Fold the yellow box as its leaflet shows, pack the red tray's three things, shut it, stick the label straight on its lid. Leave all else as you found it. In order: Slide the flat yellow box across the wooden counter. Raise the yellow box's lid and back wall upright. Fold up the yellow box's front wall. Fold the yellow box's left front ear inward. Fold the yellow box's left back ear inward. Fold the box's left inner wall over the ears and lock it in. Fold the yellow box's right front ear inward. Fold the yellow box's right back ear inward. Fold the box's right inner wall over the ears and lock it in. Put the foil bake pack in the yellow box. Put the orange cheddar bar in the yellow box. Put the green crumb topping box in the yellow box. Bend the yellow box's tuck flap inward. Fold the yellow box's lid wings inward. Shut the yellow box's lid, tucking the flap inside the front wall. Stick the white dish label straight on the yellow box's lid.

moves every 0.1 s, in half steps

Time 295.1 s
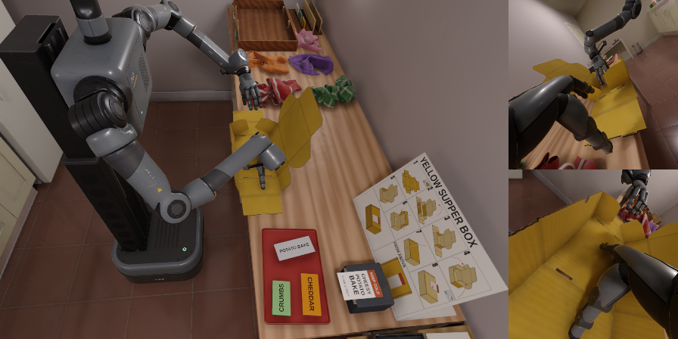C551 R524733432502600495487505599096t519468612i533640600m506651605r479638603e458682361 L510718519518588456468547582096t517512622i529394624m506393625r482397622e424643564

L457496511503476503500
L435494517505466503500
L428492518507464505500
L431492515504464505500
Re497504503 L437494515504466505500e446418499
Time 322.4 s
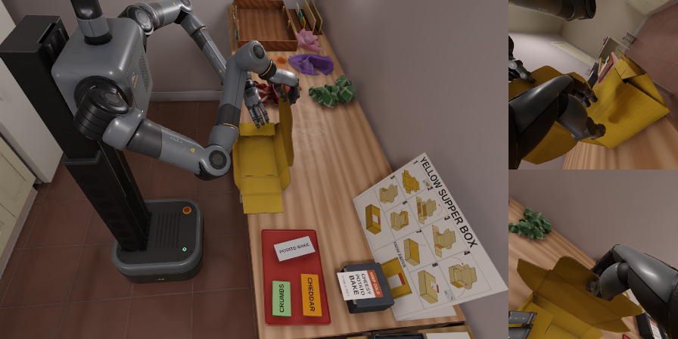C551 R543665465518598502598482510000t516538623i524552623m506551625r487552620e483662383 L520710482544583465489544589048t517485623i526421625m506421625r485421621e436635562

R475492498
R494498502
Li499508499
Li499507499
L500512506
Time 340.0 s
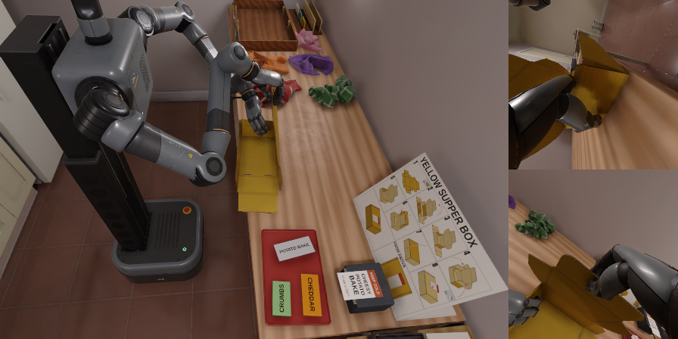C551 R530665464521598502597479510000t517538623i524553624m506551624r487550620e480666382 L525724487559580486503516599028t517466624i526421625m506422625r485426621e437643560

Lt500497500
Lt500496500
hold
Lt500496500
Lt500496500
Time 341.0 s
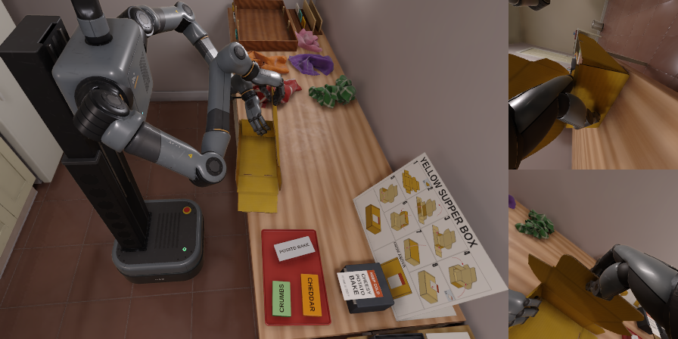C551 R530665464521598502597479510000t517538623i524553624m506551624r487550620e480666382 L525724487559580486503516599019t517459623i526424624m506424624r485426621e437643560

Lm500501500r500502499
Lr500502499
hold
Li500501500
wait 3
L500502497506500500500t501493498i500503500m500501500
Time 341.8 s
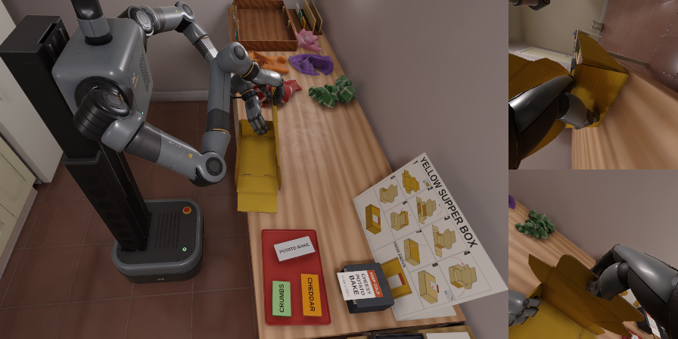C551 R530665464521598502597479510000t517538623i524553624m506551624r487550620e480666382 L525724487558580486503515599018t517459623i526424624m506425624r485427621e437643560

L502502499511500504500t502484493i499508499m500504499r500503500
L503502497515500505500t503476489i499513498m500506499r500504499
L502502496515498505500t503478489m500506499r500504499
L502500496514498507500t503480491i499510498m500505499r500505499
L502500496514500507500t504482491i499510498m500504499
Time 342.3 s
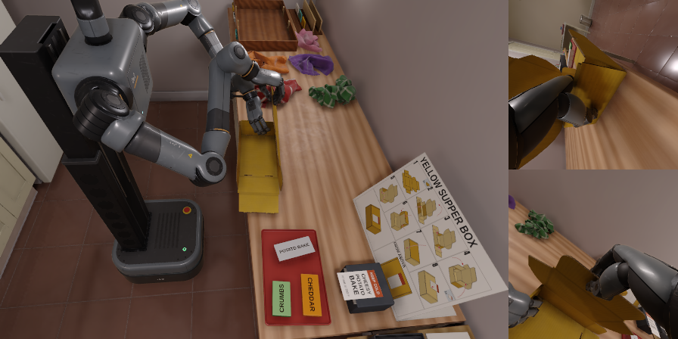C551 R530664463521598502597479510000t517538623i524552624m506551624r487550620e481666382 L525724487554584497502502600004t517451620i526431624m506430623r485431620e445635559

L502500496514500507500m500504499
L500502497514498507500t504481491i499511497m500505499
L502502496514498507500r500503500
L503504497514500507500
L503504497514500507500t504480490i499511497r500503500
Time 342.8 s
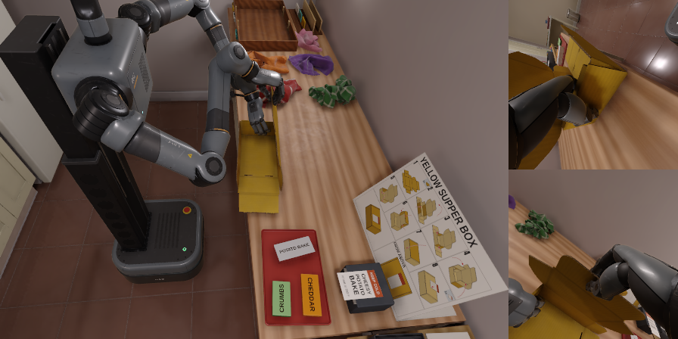C551 R530664463521598502597479510000t517538623i524553624m506551624r487550620e481666382 L525724487550586508502490599004t517452621i526431624m506432623r486433620e454624554

L503504500514498507500i499512497
L503506500510498505500
L501506502
hold
hold
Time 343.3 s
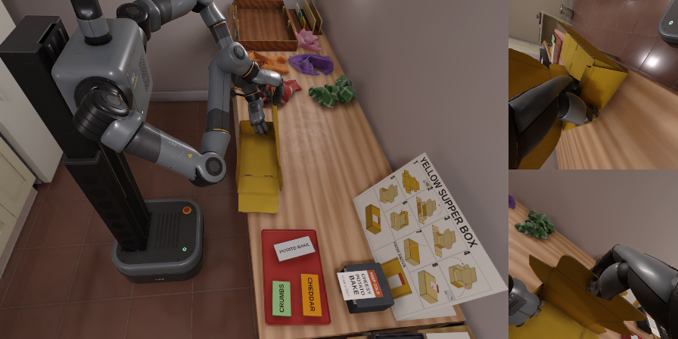C551 R530665463521598502597479510000t517538623i524553624m506551624r487550620e480666382 L525724487548587513501485599004t517452622i526431624m506432623r486434620e459618551

L500506500494500500500
L498504501489502499500
L500504503486502499500
L500502503485500497500
L500500503485500497500
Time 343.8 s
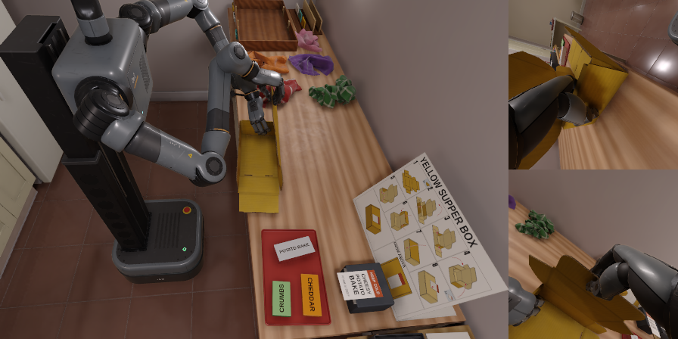C551 R530665464521598502597479510000t517538623i524552624m506551624r487550620e481666382 L525724487550587503501496600004t517452621i526431624m506431623r486433620e453626555

L501500502485500497500
L501498502485500497500t503480490m500505498r500504499
L501496502485500497500
L501496502485500497500
R500502500 L500494503483500496500
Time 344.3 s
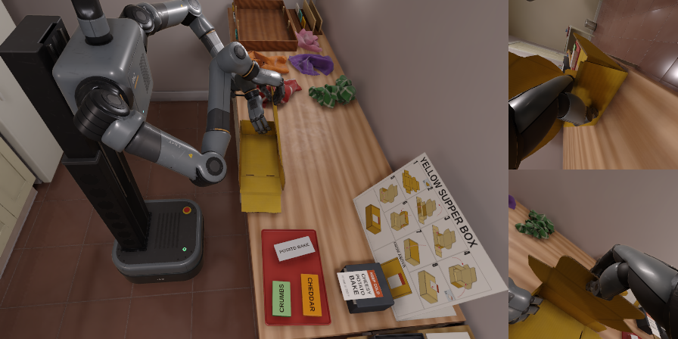C551 R530665464521598502597479510000t517538623i524552624m506551624r487550620e481666382 L525724488551585491502510599004t517452621i525432624m506431623r485431621e445635559

L501494502483498496500
L501494502485498497500
L500494500489500496500
Li500509498m500506498r500508498
hold
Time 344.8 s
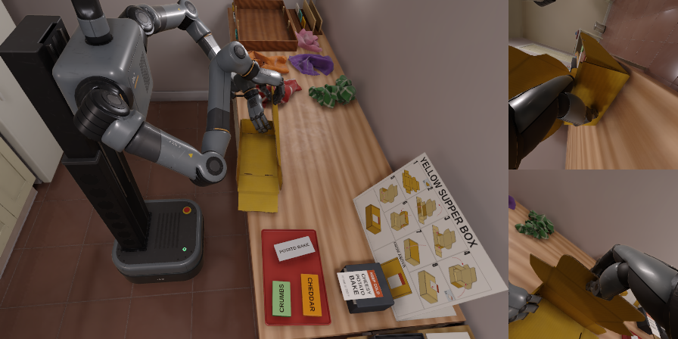C551 R530664464521598502597479510000t517538623i524553624m506551624r487550620e481666382 L526724488553583484501518598004t516452622i525433624m506431623r485429622e441640559

hold
R500508500t503521491i499491496m500493496
Rt501507498i500497499m500498499r500499500
Rt500499500i500501500m500501500r500501500
Rt500499500i500501500m500501500r500502500
Rt500499500i500502500m500502500r500503500 Lt505480490i500508497
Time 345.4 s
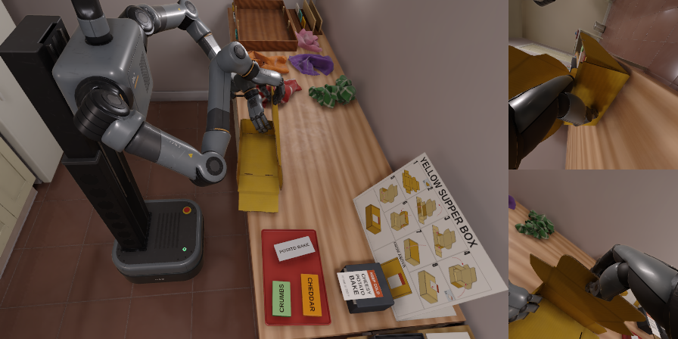C551 R530665464521598502597479510000t517536623i524554624m506552624r487550620e481666382 L526723488553583484501518598004t516452622i525433624m506431623r485429622e441640559

Rt500498500i500502500m500503500r500503500
Rt500495500i501506500m500508500r499508500
Rt500489500i501513500m500513500r499514501
Rt500491500m500513501 Lt505481491i500510497m500507497r500508498
Ri501509501r499509501
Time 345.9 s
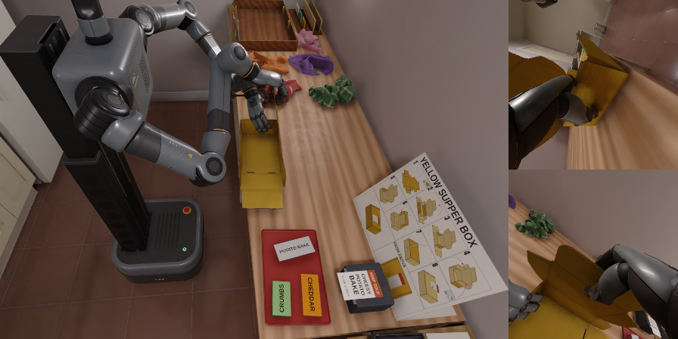C551 R530665464521598502597479510021t517527623i525565624m506564624r486564621e480666382 L526723488554583484502518598004t517452621i525432624m506431623r485431621e440640560

Ri500503501
Rm500501500r500502500
Ri500499500r500501500
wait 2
Lt504482492r500507498
hold
